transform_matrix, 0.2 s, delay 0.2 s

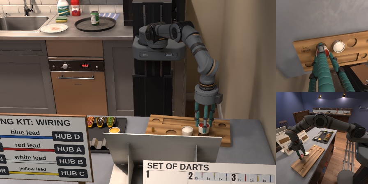R 644 279 954, -1 0 -100, 50 -86 0, 50. Base. Camera 2099 144 1917, -87 -10 -48, -10 100 -3
matrix: 0.865 0.502 -0.006 0.644 0.502 -0.865 -0.002 0.279 -0.006 -0.001 -1.000 0.954; gripper: 0.050
base: 0.000 0.000 0.000

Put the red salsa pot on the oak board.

matrix: 0.865 0.502 -0.001 0.645 0.502 -0.865 0.006 0.279 0.002 -0.006 -1.000 0.946; gripper: 0.044
